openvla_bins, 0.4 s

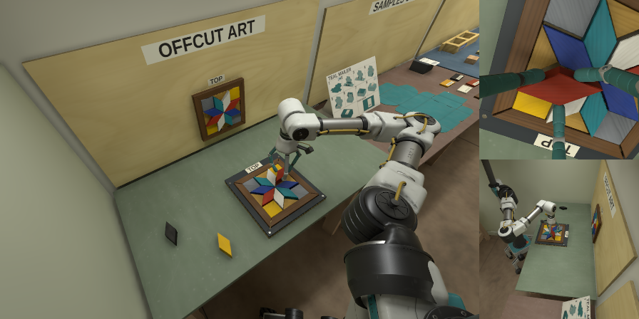R 177 55 912, 5 68 73, -90 35 -27, 41, tips 0 -25 199, 22 13 199, -26 15 199. Base. Camera 788, -5 -68 -73

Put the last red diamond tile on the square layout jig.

128 128 130 128 128 128 38 128 128 128 128 128 128 128 128 128 128 128 128
